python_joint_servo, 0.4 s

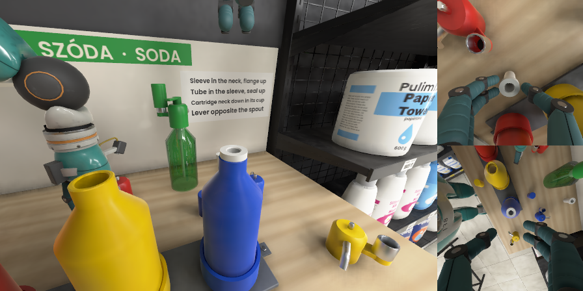R joints 138 48 -96 103 128 -79 76, 376 -22 367, 0 1 -100, 100 -1 0, 44, tips 0 -31 146, 12 30 147, -12 30 147. L joints 110 58 -124 108 -84 46 -47, 431 222 60, -1 0 -100, -34 -94 0, 36, tips 0 27 145, 12 -26 147, -12 -26 147. Torso joints 470. Base. Camera 201 -1 299, 93 -1 -37, -1 -100 0
right.servo_j([2.406, 0.845, -1.679, 1.805, 2.238, -1.373, 1.320])
right.gripper.move(0.044)
right.move_thumb(0.000, -0.031, 0.146)
right.move_index(0.012, 0.030, 0.147)
right.move_middle(-0.012, 0.030, 0.147)
left.servo_j([1.912, 1.021, -2.166, 1.879, -1.459, 0.802, -0.822])
left.gripper.move(0.036)
left.move_thumb(0.000, 0.027, 0.145)
left.move_index(0.012, -0.026, 0.147)
left.move_middle(-0.012, -0.026, 0.147)
torso.move(0.470)
base.move(0.000, 0.000, 0.000)

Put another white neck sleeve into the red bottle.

right.servo_j([2.405, 0.845, -1.679, 1.805, 2.238, -1.372, 1.319])
left.servo_j([1.913, 1.021, -2.167, 1.880, -1.460, 0.801, -0.821])
left.gripper.move(0.030)
left.move_thumb(0.000, 0.025, 0.145)
left.move_index(0.012, -0.023, 0.146)
left.move_middle(-0.012, -0.023, 0.147)
